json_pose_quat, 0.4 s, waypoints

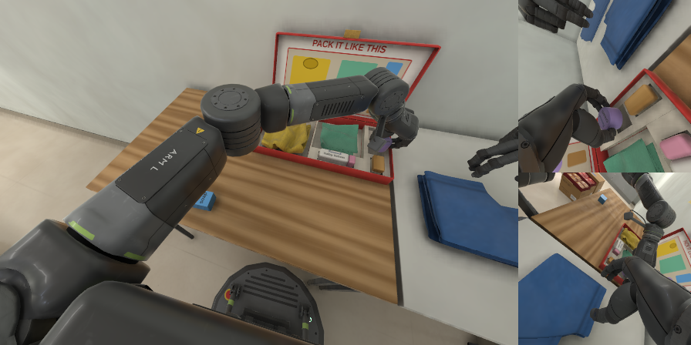R 458 -416 137, 0 0 -100, 4 100 0, 64, tips 15 7 125, 24 86 126, 7 86 125, -10 41 66, -21 39 60. L 587 -244 65, 41 -2 -91, 4 100 0, 37, tips 15 -22 124, 24 -75 126, 6 -74 125, -10 -42 56, -22 -42 51. Base. Camera 147 15 457, 53 16 -83, 24 -97 -4
{"right": {"position": [0.458, -0.416, 0.137], "rotation": [0.002, 0.018, 1.000, 0.002], "gripper": 0.064, "thumb": [0.015, 0.007, 0.125], "index": [0.024, 0.086, 0.126], "middle": [0.007, 0.086, 0.125], "ring": [-0.010, 0.041, 0.066], "little": [-0.021, 0.039, 0.060]}, "left": {"position": [0.587, -0.244, 0.065], "rotation": [0.211, 0.020, 0.977, -0.005], "gripper": 0.037, "thumb": [0.015, -0.022, 0.124], "index": [0.024, -0.075, 0.126], "middle": [0.006, -0.074, 0.125], "ring": [-0.010, -0.042, 0.056], "little": [-0.022, -0.042, 0.051]}, "base": [0.000, 0.000, 0.000]}

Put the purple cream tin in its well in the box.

{"right": {"middle": [0.007, 0.087, 0.125], "ring": [-0.010, 0.041, 0.065], "little": [-0.022, 0.039, 0.059]}, "left": {"position": [0.590, -0.243, 0.057], "rotation": [0.210, 0.016, 0.978, -0.004], "gripper": 0.022, "thumb": [0.015, -0.034, 0.122], "index": [0.023, -0.068, 0.125], "middle": [0.006, -0.068, 0.124], "little": [-0.022, -0.041, 0.051]}}
